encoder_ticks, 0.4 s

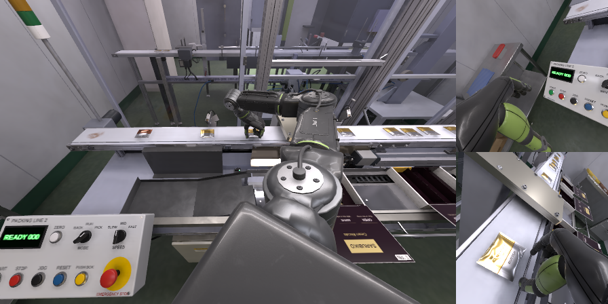R joints 73 86 -84 87 69 -110 145, 289 -625 151, 0 -1 -100, -83 -55 1, 29, tips 15 16 125, 15 77 126, 6 44 74, -10 40 66, -22 39 59. L joints 83 59 -50 120 72 -100 52, 450 253 360, 0 0 -100, -100 0 0, 96, tips 15 12 123, 21 -106 124, 4 -106 125, -13 -107 122, -28 -104 102. Torso joints 388. Base. Head -56 45. Camera 67 -69 624, 40 -59 -71, -83 -56 0
2882,3030,1090,3035,2828,794,3699,29,15,16,125,15,77,126,6,44,74,-10,40,66,-22,39,59,2989,2720,1478,3413,2863,908,2634,96,15,12,123,21,-106,124,4,-106,125,-13,-107,122,-28,-104,102,388,0,0,2048,1412,2560

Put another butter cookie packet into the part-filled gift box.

2869,3015,1084,3003,2824,818,3693,29,15,17,124,15,77,126,6,44,75,-10,40,66,-21,39,59,2989,2720,1477,3413,2863,907,2634,96,15,12,123,21,-106,124,4,-106,125,-13,-107,122,-28,-104,102,388,0,0,2048,1414,2560
